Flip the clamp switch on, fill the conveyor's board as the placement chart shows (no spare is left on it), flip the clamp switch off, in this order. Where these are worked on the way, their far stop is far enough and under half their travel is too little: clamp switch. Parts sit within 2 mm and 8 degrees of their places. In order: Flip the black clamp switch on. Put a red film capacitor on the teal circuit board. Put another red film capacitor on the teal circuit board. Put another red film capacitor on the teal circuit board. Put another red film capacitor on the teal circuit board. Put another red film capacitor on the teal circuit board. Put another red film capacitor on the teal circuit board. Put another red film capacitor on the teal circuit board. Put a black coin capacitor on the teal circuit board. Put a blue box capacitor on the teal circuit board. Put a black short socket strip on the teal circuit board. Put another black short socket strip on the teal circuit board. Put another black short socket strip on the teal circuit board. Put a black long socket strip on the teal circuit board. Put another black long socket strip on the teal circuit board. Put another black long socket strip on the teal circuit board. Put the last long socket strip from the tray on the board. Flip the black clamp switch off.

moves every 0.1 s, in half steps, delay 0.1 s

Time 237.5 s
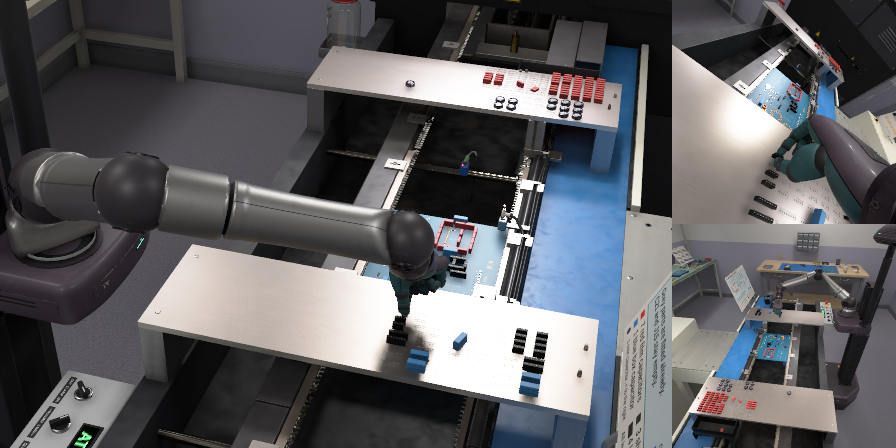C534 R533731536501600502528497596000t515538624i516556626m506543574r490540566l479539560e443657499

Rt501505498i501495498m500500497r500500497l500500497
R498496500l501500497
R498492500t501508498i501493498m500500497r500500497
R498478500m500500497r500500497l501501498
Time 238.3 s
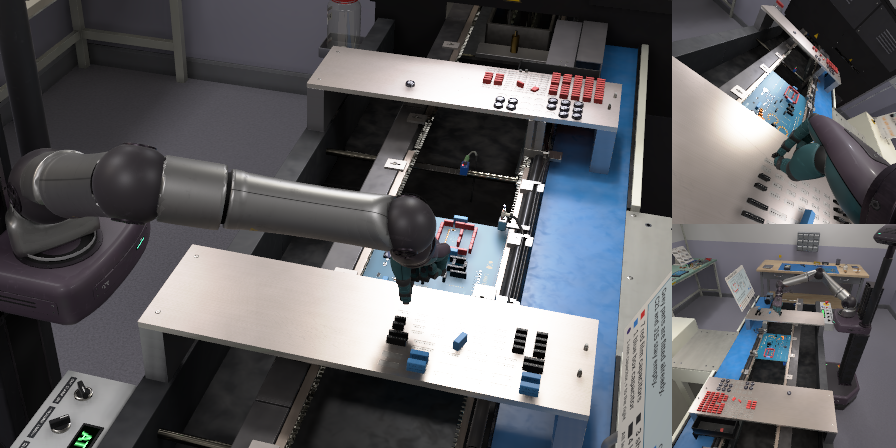C534 R534724538501600502528497596000t515539624i516555626m506544568r490540561l479539555e443655500

R536480618502502500500
R538492626502502500500
R538498630
R538506628502502498500
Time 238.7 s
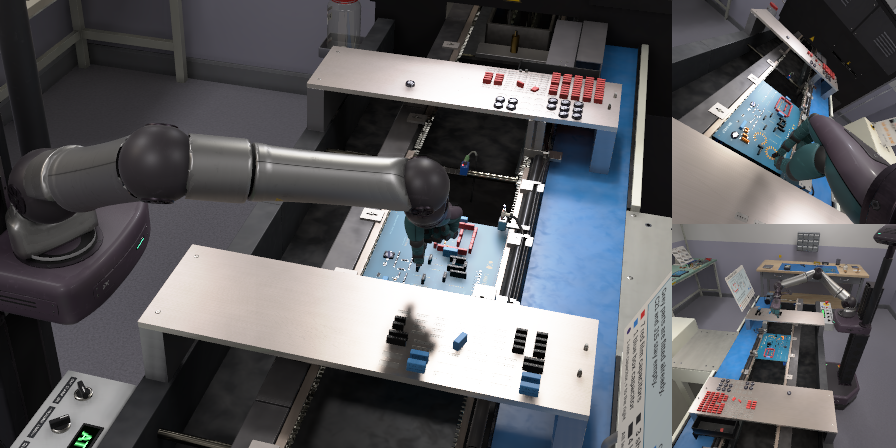C534 R540721558501600504529496596000t515539624i516555626m506544566r490541560l479541554e449652508

R538520626504502497500
R537538620504504497500e559532552
R534556614
R531572607
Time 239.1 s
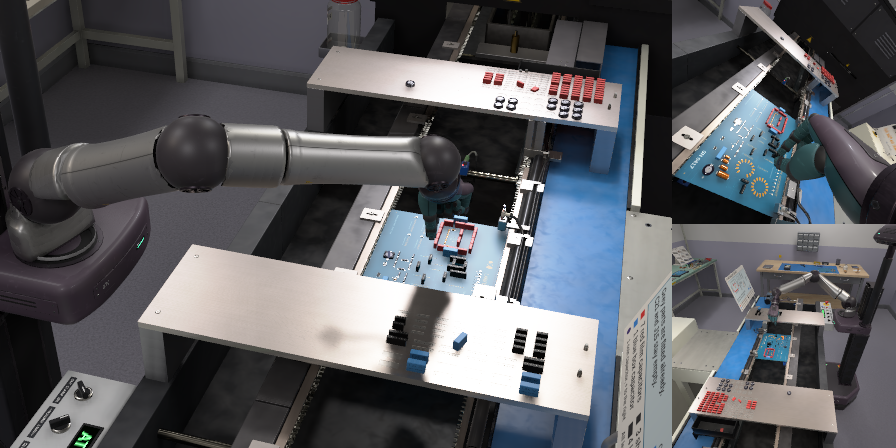C534 R547725580501600505530495595000t515539624i516555626m506544566r490541560l479541554e459655518

R527584599504502497500
R525590583
R518590566
R513582545
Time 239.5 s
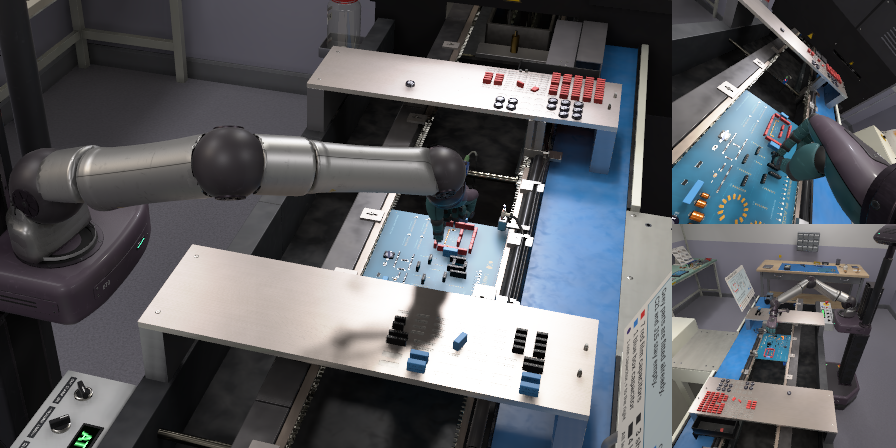C534 R553742598502600507531493595000t515539624i516555626m506544566r490541560l479541554e471666529

R504568524
R501546508
R498524500
hold
